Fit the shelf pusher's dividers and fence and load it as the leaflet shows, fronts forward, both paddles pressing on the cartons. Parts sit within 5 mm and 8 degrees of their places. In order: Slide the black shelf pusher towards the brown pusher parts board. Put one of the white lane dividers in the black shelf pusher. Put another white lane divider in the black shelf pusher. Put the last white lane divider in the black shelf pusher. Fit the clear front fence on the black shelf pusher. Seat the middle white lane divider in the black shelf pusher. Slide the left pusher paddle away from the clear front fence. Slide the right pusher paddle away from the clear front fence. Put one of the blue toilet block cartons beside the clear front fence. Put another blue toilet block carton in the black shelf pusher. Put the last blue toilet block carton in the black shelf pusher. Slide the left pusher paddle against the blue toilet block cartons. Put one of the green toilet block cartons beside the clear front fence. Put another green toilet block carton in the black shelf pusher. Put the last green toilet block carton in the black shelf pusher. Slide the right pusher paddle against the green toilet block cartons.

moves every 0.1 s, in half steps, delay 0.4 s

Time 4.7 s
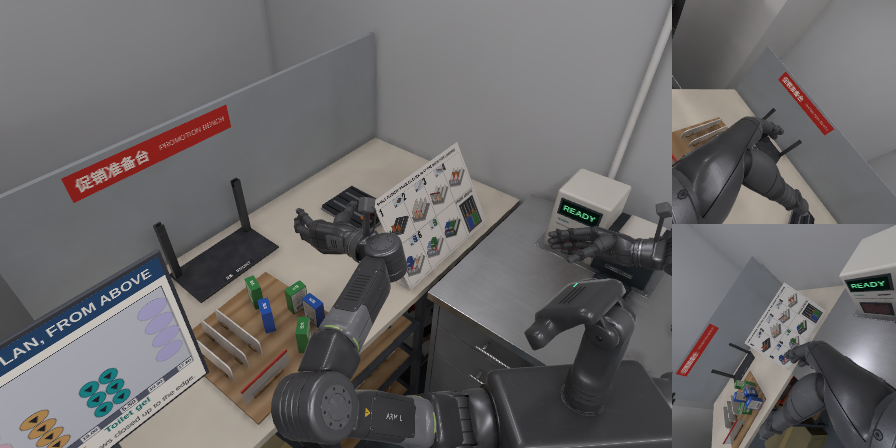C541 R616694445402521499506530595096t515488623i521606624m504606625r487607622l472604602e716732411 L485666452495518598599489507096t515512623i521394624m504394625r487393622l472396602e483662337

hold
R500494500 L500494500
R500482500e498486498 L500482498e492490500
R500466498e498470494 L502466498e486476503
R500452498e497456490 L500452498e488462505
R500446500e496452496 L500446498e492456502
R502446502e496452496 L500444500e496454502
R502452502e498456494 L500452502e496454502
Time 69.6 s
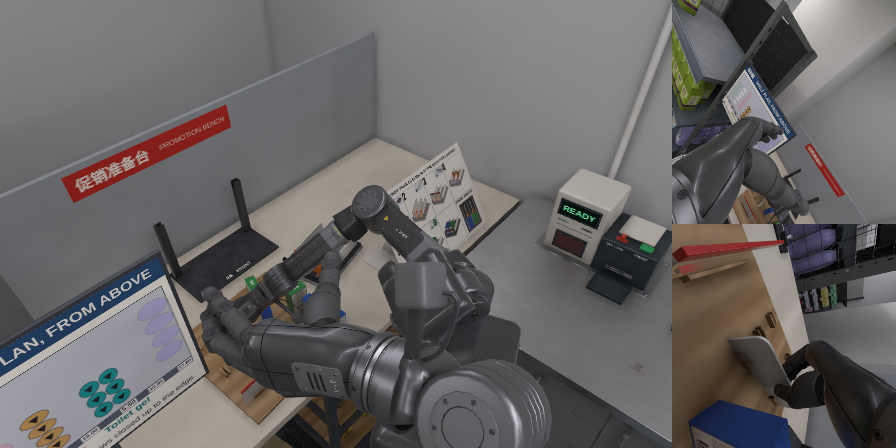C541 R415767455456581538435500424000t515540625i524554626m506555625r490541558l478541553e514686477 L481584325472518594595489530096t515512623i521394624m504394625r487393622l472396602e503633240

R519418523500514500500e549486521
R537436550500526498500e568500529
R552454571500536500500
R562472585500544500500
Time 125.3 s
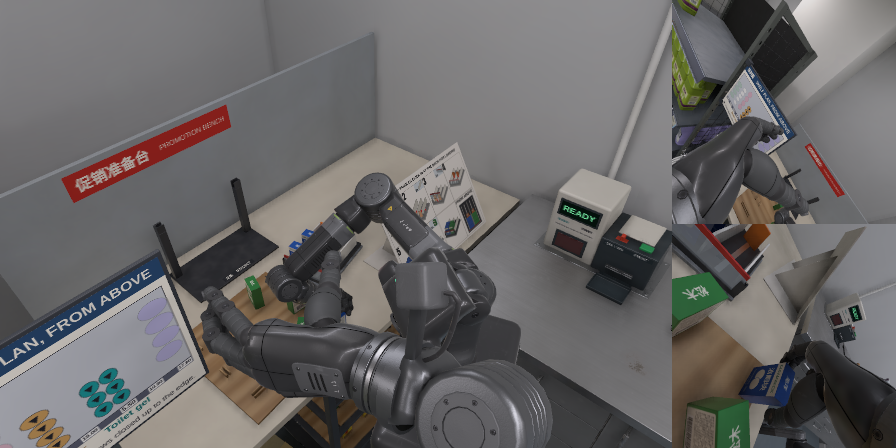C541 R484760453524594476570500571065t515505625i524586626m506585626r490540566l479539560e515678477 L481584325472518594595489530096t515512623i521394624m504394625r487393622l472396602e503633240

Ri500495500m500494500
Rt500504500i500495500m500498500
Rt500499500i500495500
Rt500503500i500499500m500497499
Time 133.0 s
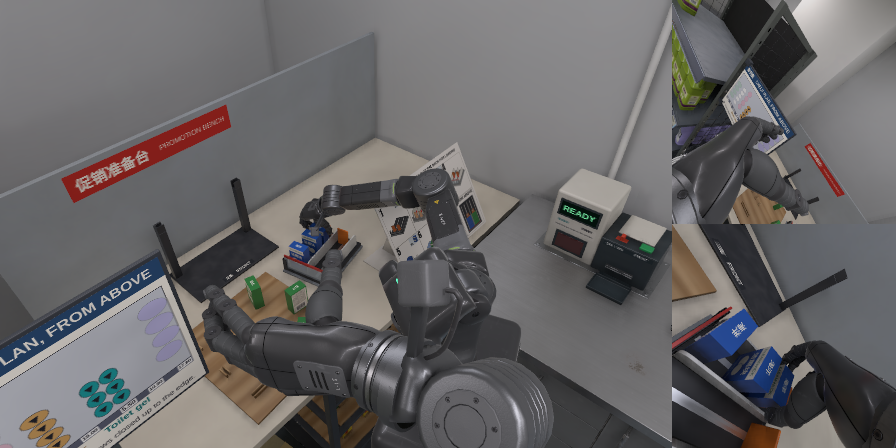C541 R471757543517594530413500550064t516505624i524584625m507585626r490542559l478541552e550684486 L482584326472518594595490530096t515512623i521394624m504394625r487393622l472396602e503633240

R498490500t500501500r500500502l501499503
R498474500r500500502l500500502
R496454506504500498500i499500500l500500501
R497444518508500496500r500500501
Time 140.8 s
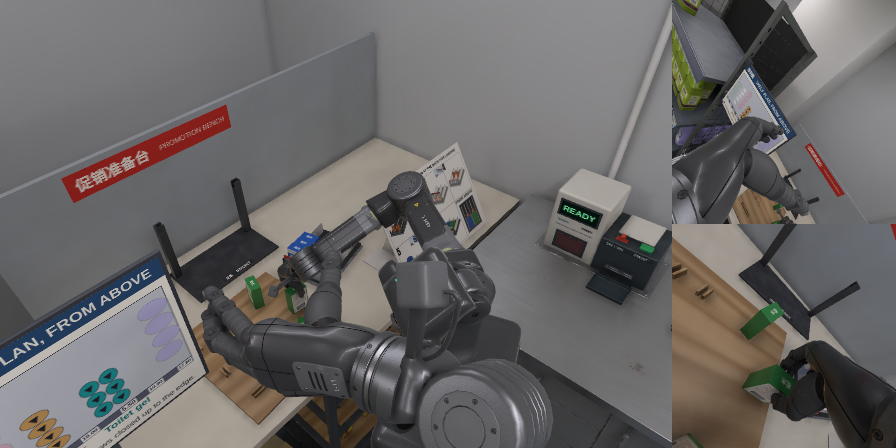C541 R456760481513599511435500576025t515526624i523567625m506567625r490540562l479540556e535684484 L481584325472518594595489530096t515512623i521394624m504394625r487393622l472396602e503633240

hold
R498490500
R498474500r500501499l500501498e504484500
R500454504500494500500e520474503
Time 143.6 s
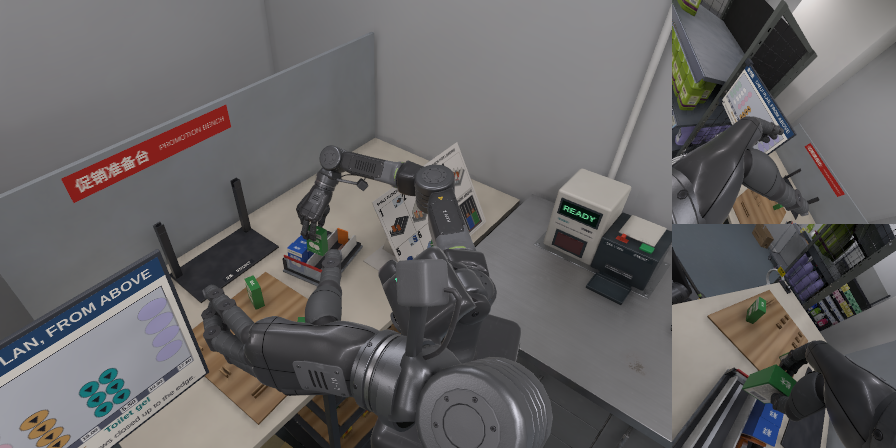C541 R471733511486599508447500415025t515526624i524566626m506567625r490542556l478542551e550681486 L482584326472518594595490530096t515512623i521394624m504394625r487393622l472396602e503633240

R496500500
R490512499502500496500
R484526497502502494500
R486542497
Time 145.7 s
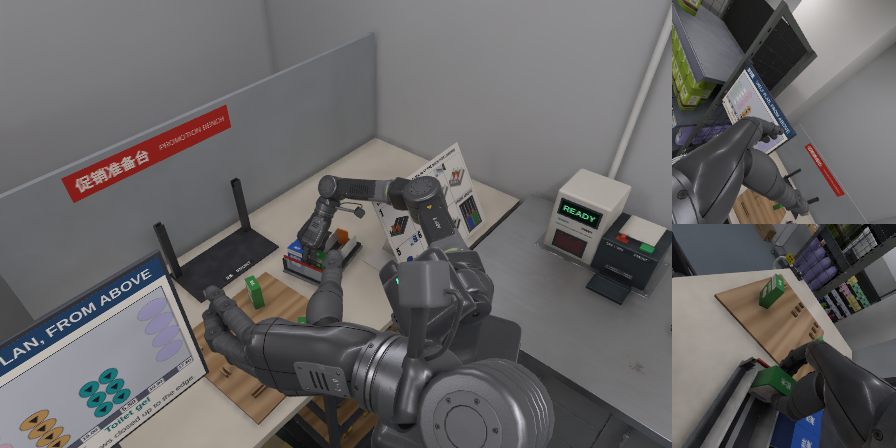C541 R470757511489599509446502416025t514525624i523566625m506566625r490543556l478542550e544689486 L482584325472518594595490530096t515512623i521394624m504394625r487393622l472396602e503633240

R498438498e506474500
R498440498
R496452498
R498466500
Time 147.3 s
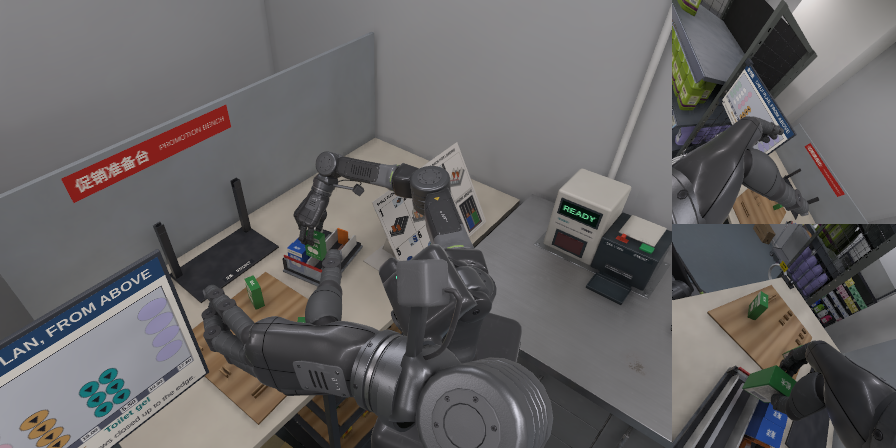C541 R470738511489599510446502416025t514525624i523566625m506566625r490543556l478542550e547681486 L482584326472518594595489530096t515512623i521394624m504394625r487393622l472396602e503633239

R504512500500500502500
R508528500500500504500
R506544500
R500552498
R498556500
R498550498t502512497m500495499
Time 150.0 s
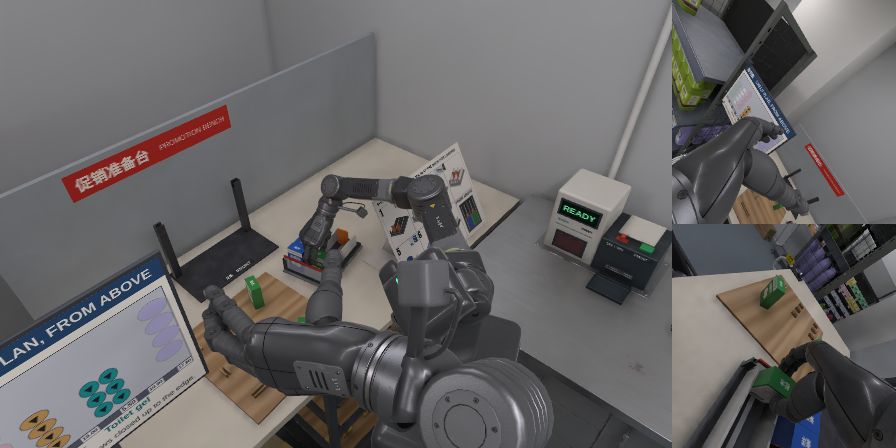C541 R471757511487599510446501416036t515520625i523571625m507572626r490543556l478542551e547688486 L482584326472518594595490530096t515512623i521394624m504394625r487393622l472396602e503633240

R498472498r500500502l501499504
R497454486500506500500t500495499i500505500m500505499r500500502l500501503
R494446466500518500500t500495499i500505500r500500502l501500502
R491452438500530500500t500496500r500500502
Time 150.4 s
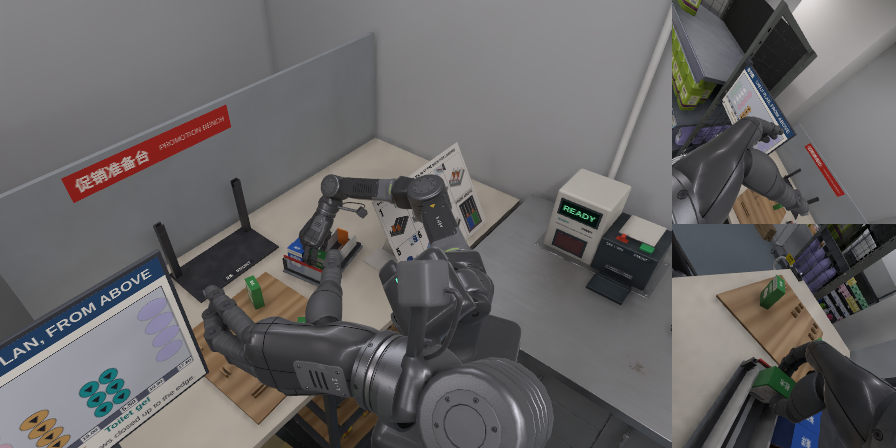C541 R471757511487599510446502416037t515521625i523572625m507573626r490540561l478539556e547688486 L482584326472518594595490530096t515512623i521394624m504394625r487393622l472396602e503633240

R487470413498542498500r500500502
R485486397490550497500r500500502
R484494393482554495500e540494494
R483498395474554493500e526490495
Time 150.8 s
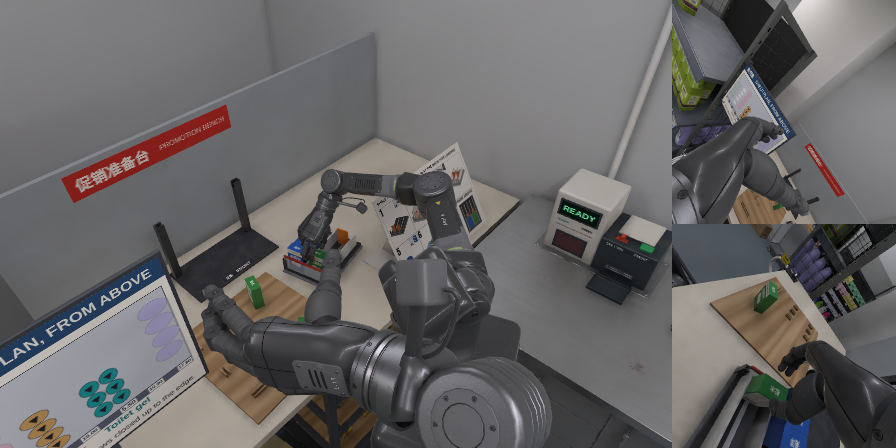C541 R470748506488599511440502420045t515517624i523577625m507577625r490540564l479539559e555684486 L481584326472518594595489530096t515512623i521394624m504394625r487393622l472396602e503633240

R483502395468554492500
R483508397463554490500
R485510397461552488500
R485514403463548488500
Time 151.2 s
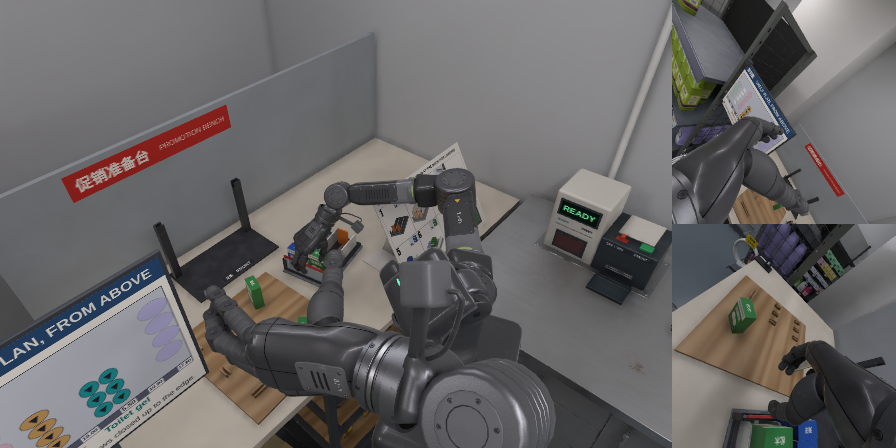C541 R468745486494600507416499446047t515516624i523578625m507578625r490540566l479539560e564682485 L482584325472518594595490530096t515512623i521394624m504394625r487393622l472396602e503633240

R487516411467546490500
R488514427474538491500
R491510444480528495500
R494506466488518497500
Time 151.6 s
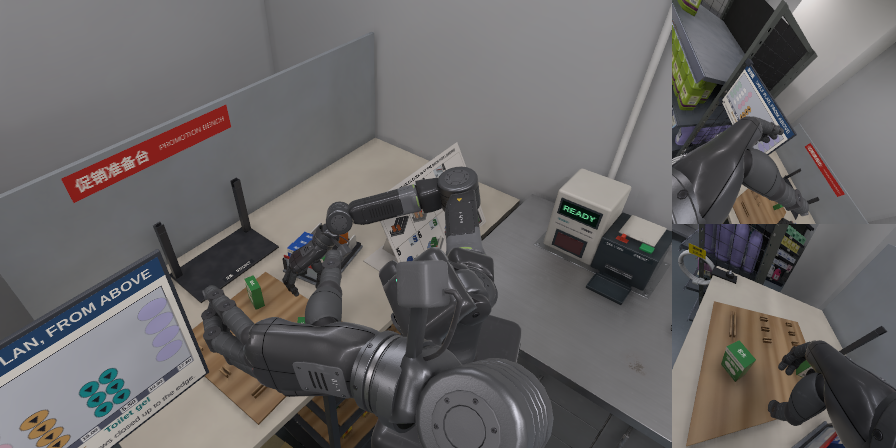C541 R465747464499599483402496480047t515516624i523578625m507578625r490540566l479539560e563682485 L482584325472518594595489530096t515512623i521394624m504394625r487393622l472396602e503633240

hold
hold
hold
hold
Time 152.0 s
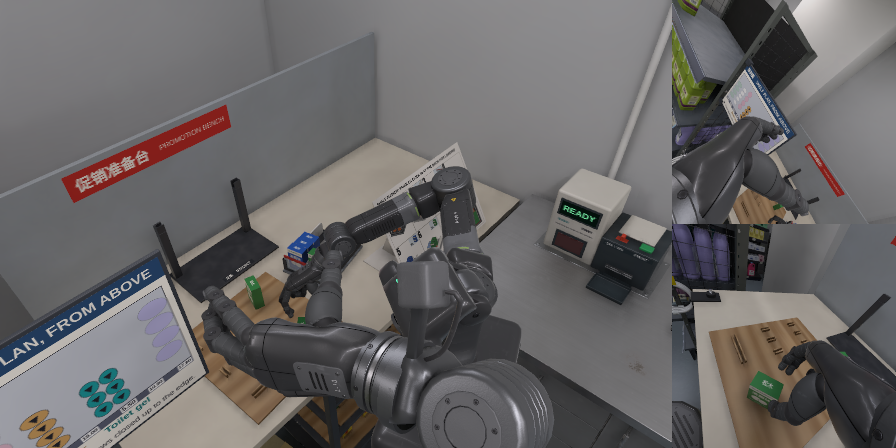C541 R464749450498595467400500504047t515516624i523578625m507578625r490540566l479539560e560682486 L481584325472518594595489530096t515512623i521394624m504394625r487393622l472396602e503633240

hold
hold
hold
hold
R496500502
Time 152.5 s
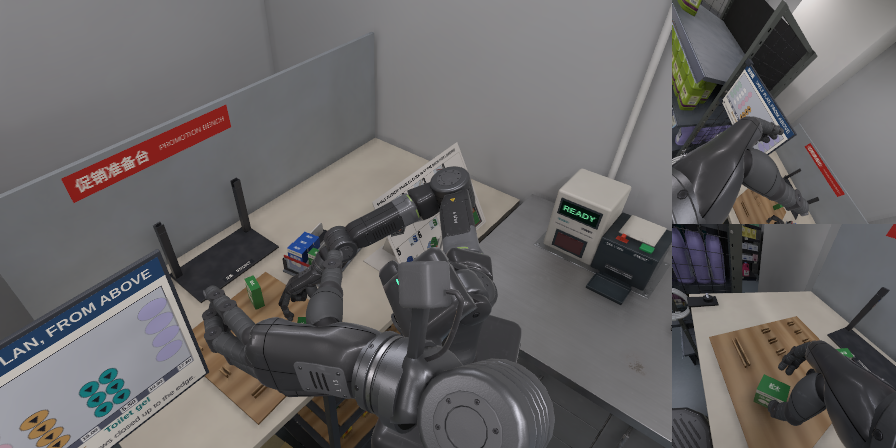C541 R464749449498594466400500507047t515516624i523578625m507578625r490540566l479539560e560682486 L482584325472518594595489530096t515512623i521394624m504394625r487393622l472396602e503633240

hold
R498500500
hold
R498502500
R498514498
R496528496498500500500e488498501
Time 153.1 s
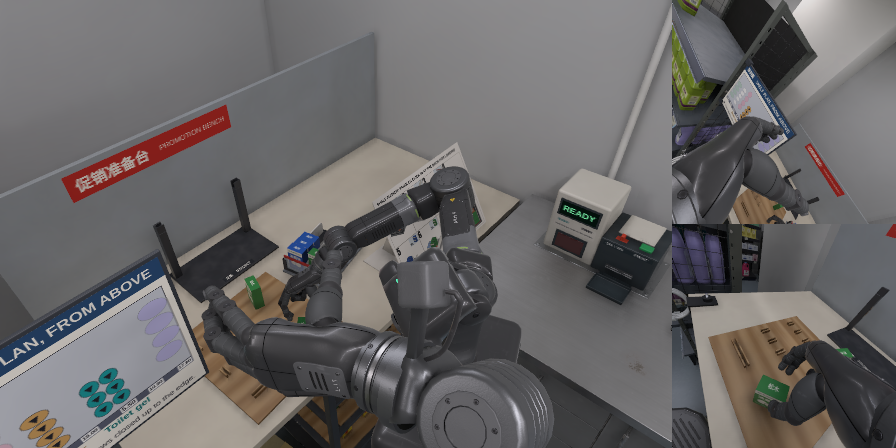C541 R463750449498594466400500507047t515516624i523578625m507578625r490540566l479539560e560682486 L482584325472518594595489530096t515512623i521394624m504394625r487393622l472396602e503633240

R496538492
R494540492
R496536494
R496528496500502500500
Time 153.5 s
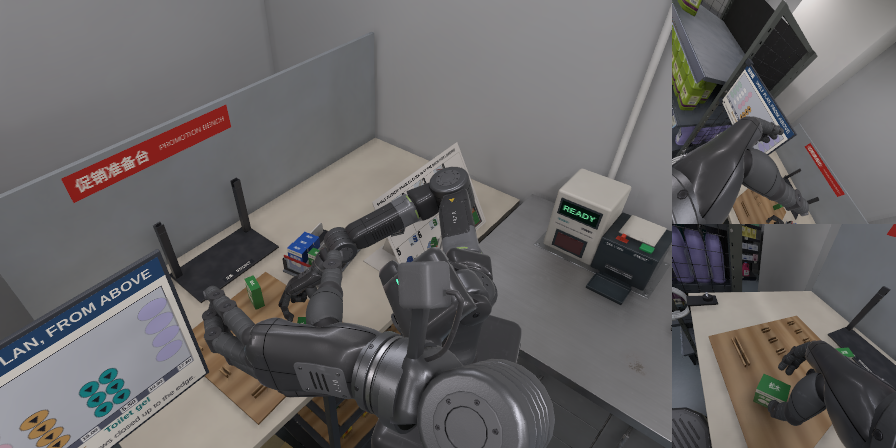C541 R464752449498594466400500506047t515516624i523578625m507578625r490540566l479539560e559682486 L482584325472518594595490530096t515512623i521394624m504394625r487393622l472396602e503633240

R498516498
hold
hold
Rt500503500i500498500m500498500
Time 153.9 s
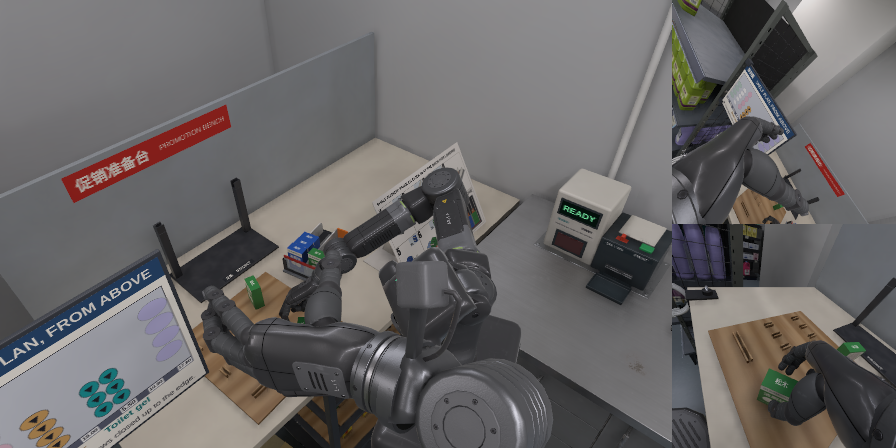C541 R463760447498594466400500507047t515516624i523578625m507578625r490540566l479539560e556684486 L481584325472518594595489530096t515512623i521394624m504394625r487393622l472396602e503633240

Rt500505500i500495500m500496500
Rt500505500m500496500
Rt500505500i500495500m500496500
Rt500504500i500496500m500496500
Rt500504500i500496500m500496500
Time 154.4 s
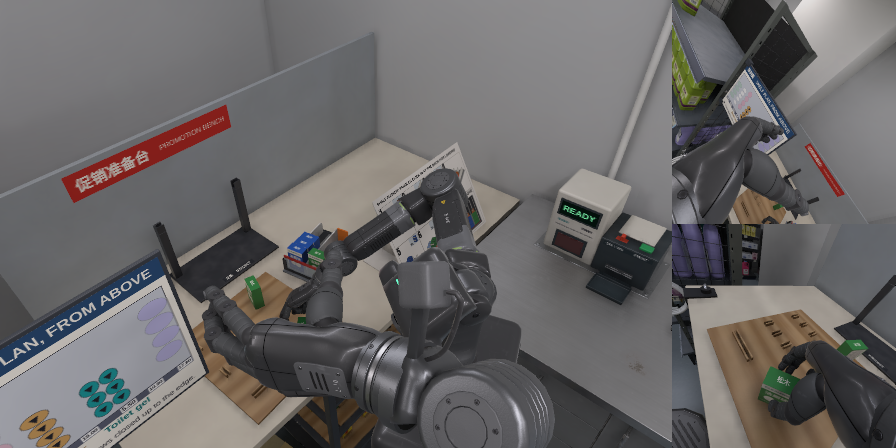C541 R463760447498594466400500507043t515518624i523576625m507576625r490540566l479539560e555684486 L482584325472518594595490530096t515512623i521394624m504394625r487393622l472396602e503633240

Rt500504500i500496500m500496500
Rt500504500i500496500m500496500
Rt500505500i500495500m500496500
Rt500500499i500501500m500499500
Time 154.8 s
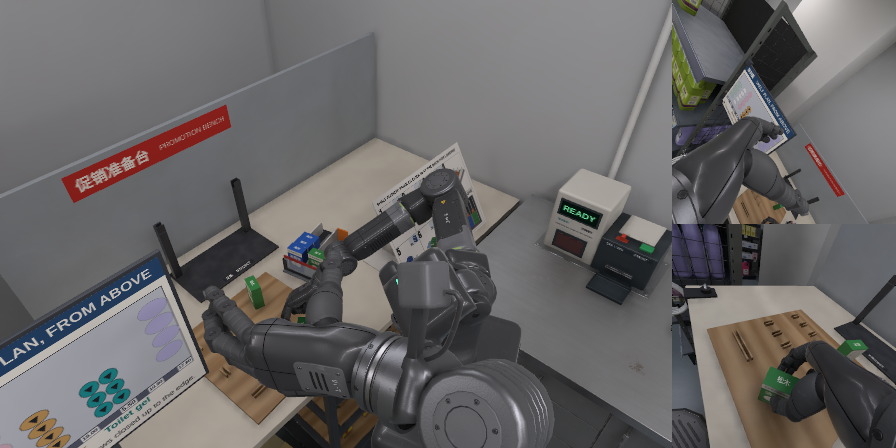C541 R463760447498594466400500507032t515523625i523570625m507571625r490540566l479539560e556684486 L482584325472518594595490530096t515512623i521394624m504394625r487393622l472396602e503633240

Rt500505499i500499500
Rt501510498i500496499m499498499r500500498l500500498
Rt501513497i499494498m499495498r500500497l501500497
Rt501511497i499494498
Rt501511497i499493498m500494498r500500497l501500497
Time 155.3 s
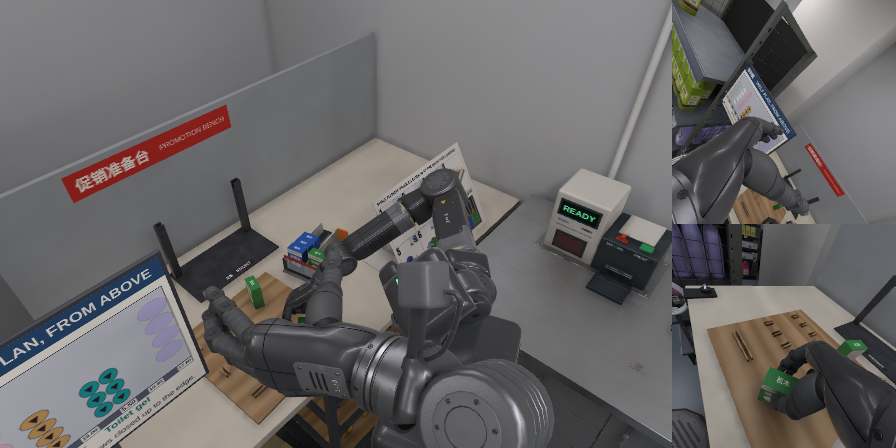C541 R463760447498594466400500507028t515525624i524568626m507568625r490540566l479539560e556684486 L482584325472518594595490530096t515512623i521394624m504394625r487393622l472396602e503633240

Rr500500497
Rl500500497
Rr500500497
hold
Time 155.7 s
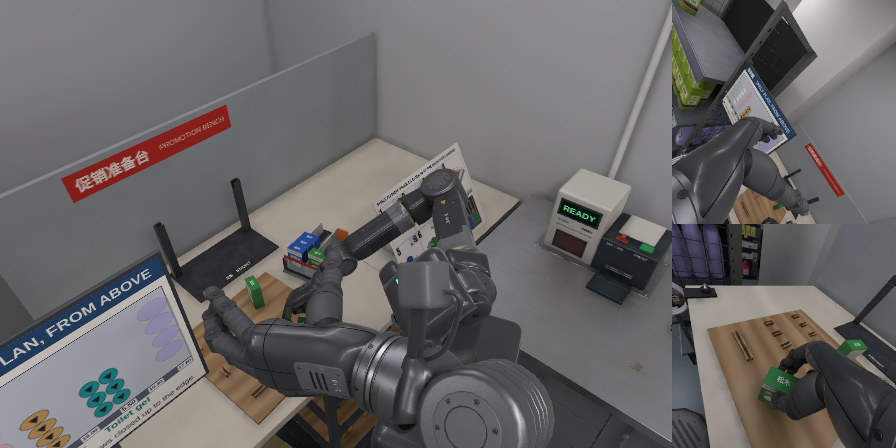C541 R463760447498594466400500507026t515527624i523568625m506568625r490540562l479539557e556684486 L482584325472518594595490530096t515512623i521394624m504394625r487393622l472396602e503633240

Rr500501497l500501498
R498490500
R498474500
R498454508500506500500
R501434520500514500500r499501499l500501499
R508430542500532500500
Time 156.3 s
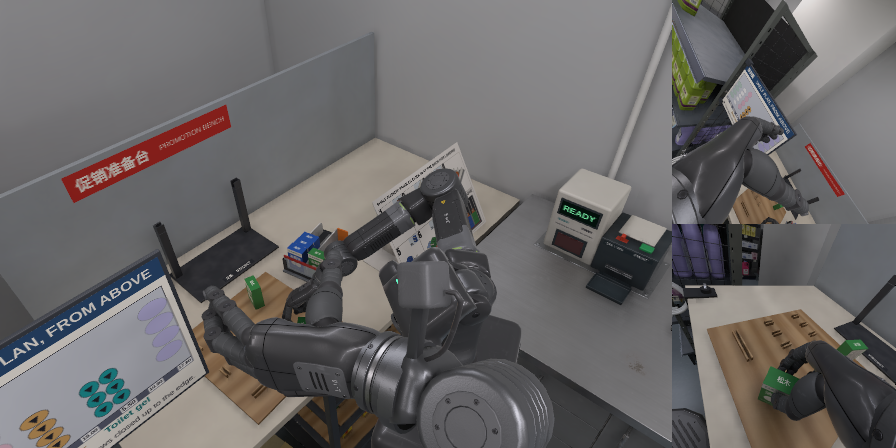C541 R463760447498594466400500507025t515527624i524567625m506568625r490541558l479539553e556684486 L482584325472518594595490530096t515512623i521394624m504394625r487393622l472396602e503633240

R515440567500552500500
R520454585500564500500r500502499l500501499
R521460591500570500500
R519464591500572498500
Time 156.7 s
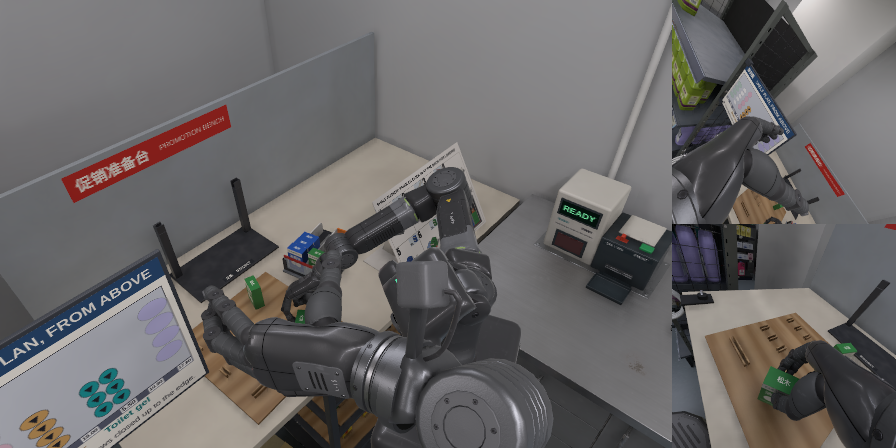C541 R463750450495594466401500514025t515527624i524567625m506568625r490541557l478540552e563683485 L481584325472518594595489530096t515512623i521394624m504394625r487393622l472396602e503633240

R519464591500572498500
R517466589500570500500
R519470591502572500500
R519474589502572498500
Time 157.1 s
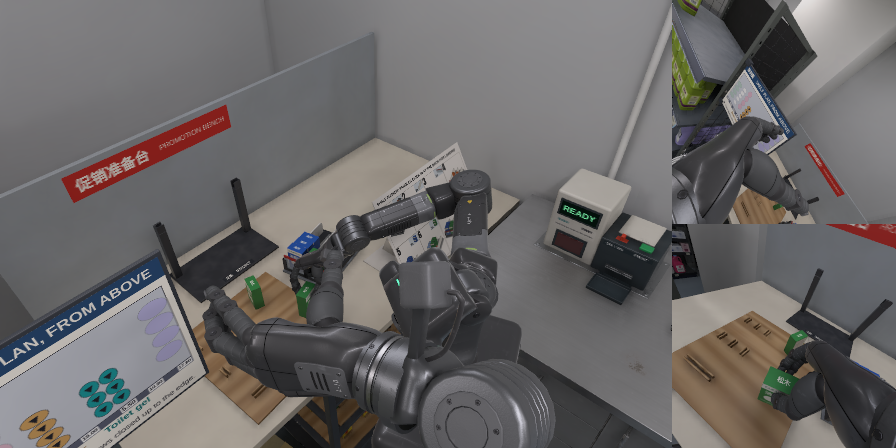C541 R467741467480594471418500557025t515527624i524567625m506568625r490543556l478542551e574684483 L482584325472518594595490530096t515512623i521394624m504394625r487393622l472396602e503633240

R517476589502570498500
R517478589500570498500
R517480587500570498500e462478506
R515482587500572498500
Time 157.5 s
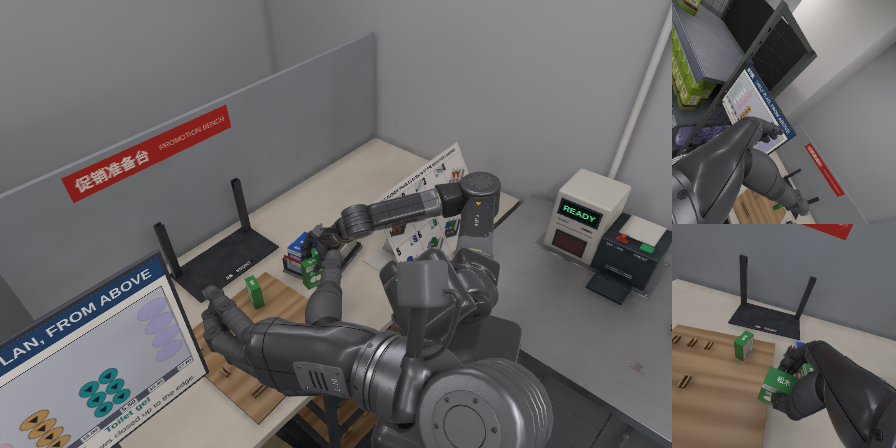C541 R471734486469594484455500589025t515527624i524567625m506568625r490543556l478542550e575684483 L482584325472518594595489530096t515512623i521394624m504394625r487393622l472396602e503633240

R513482587502572498500
R514492583502568498500
R512502573500560498500
R507514556500546498500
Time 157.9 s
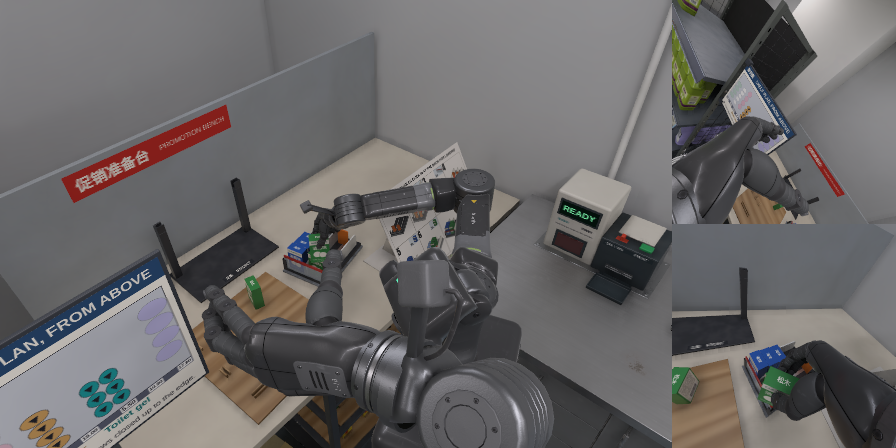C541 R475730505465594500503501600025t515527624i524567625m506568625r490543556l478542550e569681484 L482584326472518594595490530096t515512623i521394624m504394625r487393622l472396602e503633240

R502526530500524498500
R500526508502508498500
R500516500
hold
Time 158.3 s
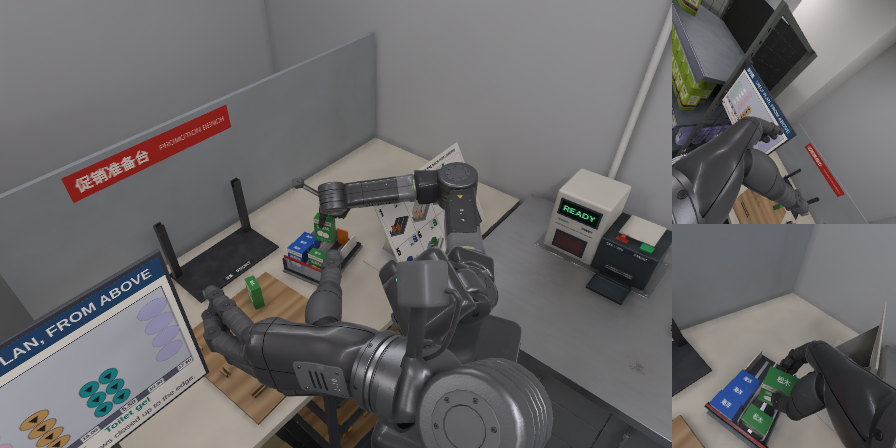C541 R479729522469594516547501588025t515527624i524567625m506568625r490543556l478542550e559679486 L481584326472518594595489530096t515512623i521394624m504394625r487393622l472396602e503633240

R496498498500500500500
hold
R496500498
R498514500
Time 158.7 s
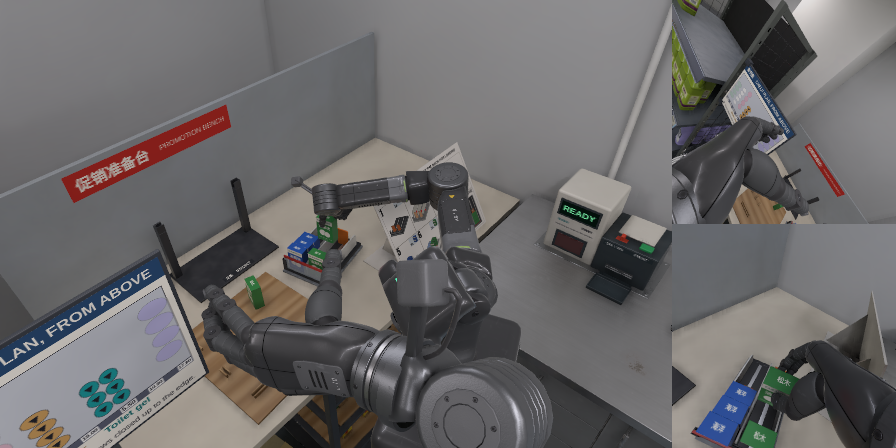C541 R480733524471594518553500585025t515527624i524567625m506568625r490543556l478542550e557679486 L482584326472518594595490530096t515512623i521394624m504394625r487393622l472396602e503633240

R498530500
R498544500
R496548498e490504501
R496552498
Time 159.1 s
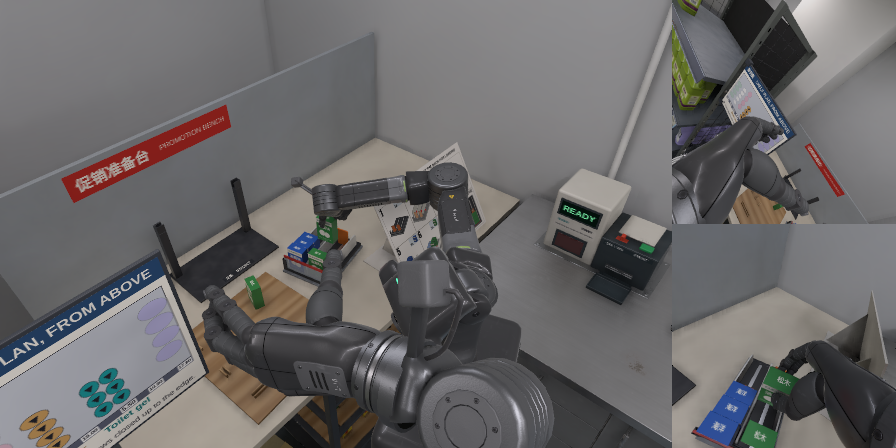C541 R479734524471594518553500585025t515527624i524567625m506568625r490543556l478542550e557680486 L482584325472518594595490530096t515512623i521394624m504394625r487393622l472396602e503633240

R496552498
R498552500
R498544500
R498532498
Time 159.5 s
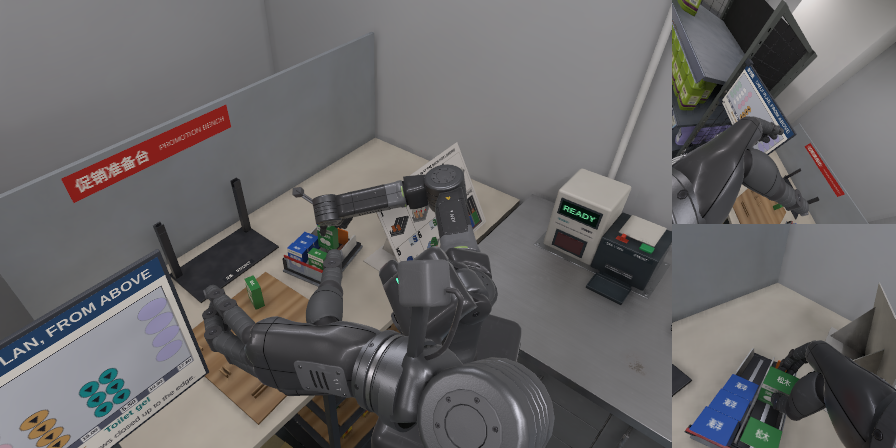C541 R479744524471594518553500585025t515527624i524567625m506568625r490543556l478542550e555681486 L482584326472518594595490530096t515512623i521394624m504394625r487393622l472396602e503633240

R498522498
R498516500
R500512500
R498506498
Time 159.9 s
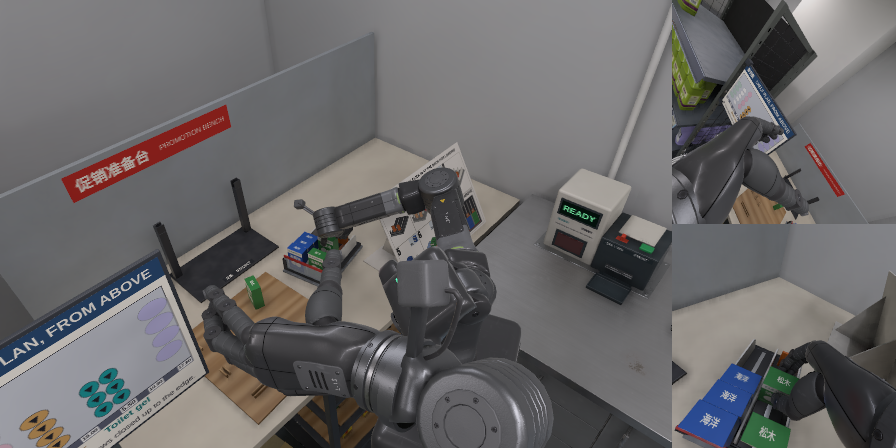C541 R479754524471594518553500585025t515527624i524567625m506568625r490543556l478542550e553684486 L482584326472518594595490530096t515512623i521394624m504394625r487393622l472396602e503633240

R498502498
hold
hold
hold
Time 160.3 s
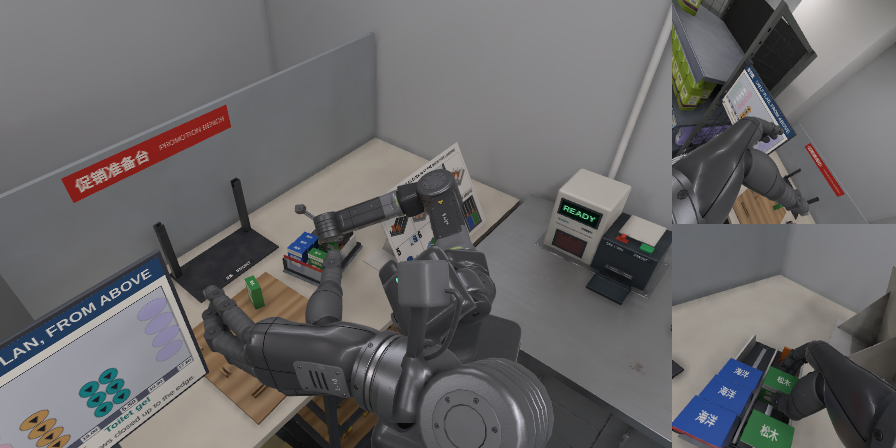C541 R479756524471594518553500585025t515527624i524567625m506568625r490543556l478542550e553684486 L482584326472518594595490530096t515512623i521394624m504394625r487393622l472396602e503633240

hold
hold
R498496498
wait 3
Rt500506499i499497499m500497499
R496498498t501500500i500499500m500499500
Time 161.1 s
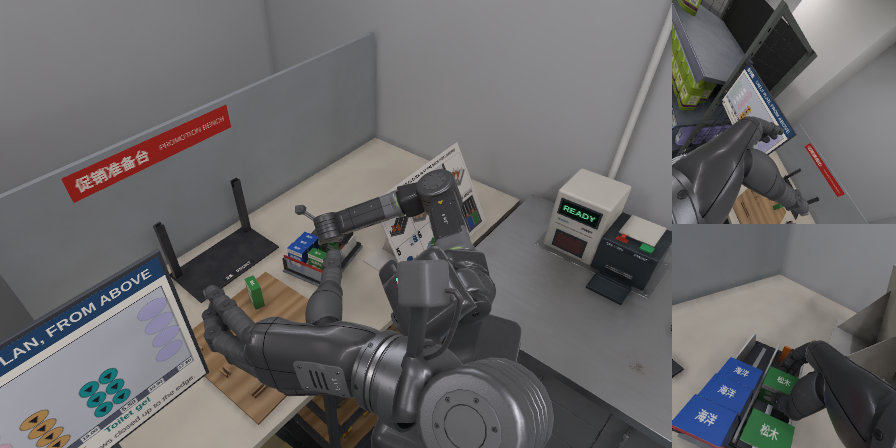C541 R479756524471594518553500585025t515527624i524567625m506568625r490543556l478542550e553684486 L482584326472518594595490530096t515512623i521394624m504394625r487393622l472396602e503633240

Rt500499500i500501500m500501500
R498494498t500499500i500502500m500502500
R498480498t500499500i500503500m500503500
R496460498t500498500i500503500m500503500
R488440493502494498500t500497500e506478498
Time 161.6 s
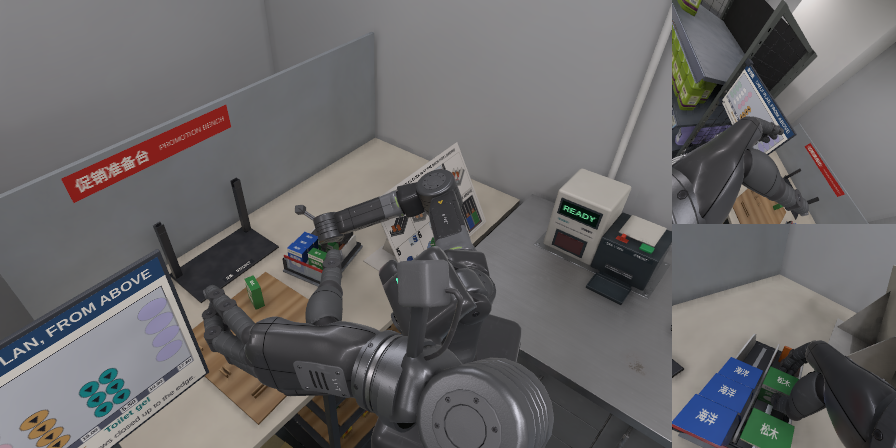C541 R479756524471594518553500585028t515525624i524568625m506568625r490543556l478542550e553684486 L482584326472518594595490530096t515512623i521394624m504394625r487393622l472396602e503633240

R475434483504488496500r500498504l500499504
R446446465507476490500t500492500i500507500m500506500r500499503l500499503
R423470450511466483500t500488500i500512500m500512500r500498507l501498506
R407490439511456477500t500483500i500516500m500516500r500499504l500500503
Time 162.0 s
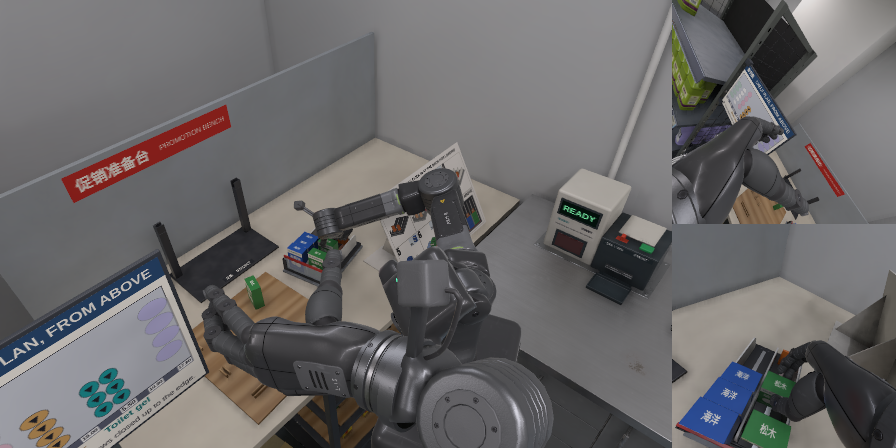C541 R478749524471594518552499586033t515523624i524571625m506571625r490543556l478542550e554682486 L482584326472518594595490530096t515512623i521394624m504394625r487393622l472396602e503633240

R403500437509454474500t500486500i500513500m500513500r500500504l500501503
R401502437506452466500m500508500r500500502l500500502e401480481
R403506439504454460500r500500502
R407508443500456454500r500500502
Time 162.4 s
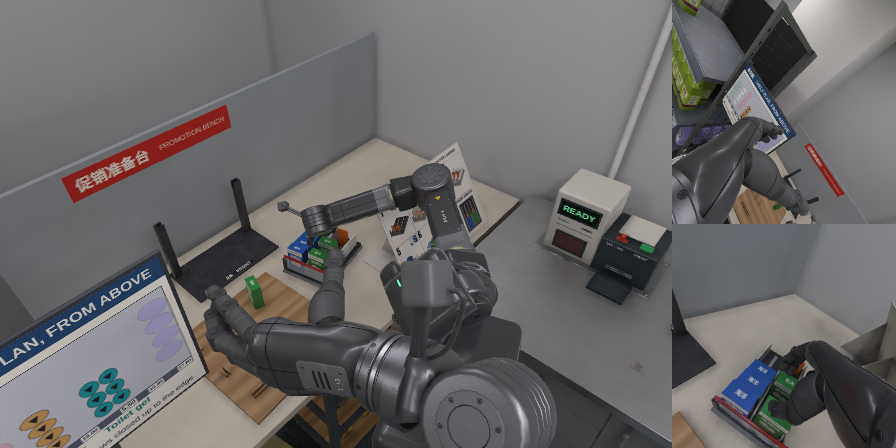C541 R466742514477595518531489594057t515511625i524583625m506583625r490541562l478540556e544679486 L482584325472518594595490530096t515512623i521394624m504394625r487393622l472396602e503633240

R409514443495458450500r500500502l501500501
R409516445495460448500r500499501l501500501
R411520445497462448500r500499501
R417522448501464450500l500499501e388514420
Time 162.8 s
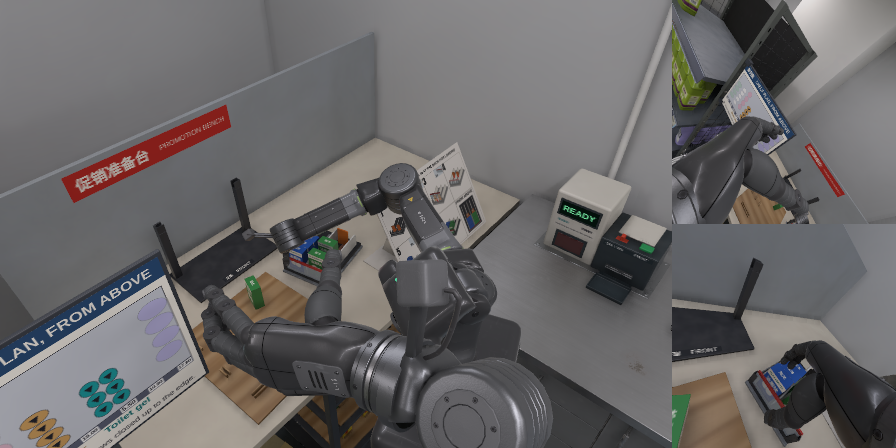C541 R447744502498599516495484599073t515502624i524591625m507591625r490541565l478540558e523676480 L481584325472518594595489530096t515512623i521394624m504394625r487393622l472396602e503633240

R427520452502468456500
R444514463502474466500
R462512472501482476500
R481504487501490488500
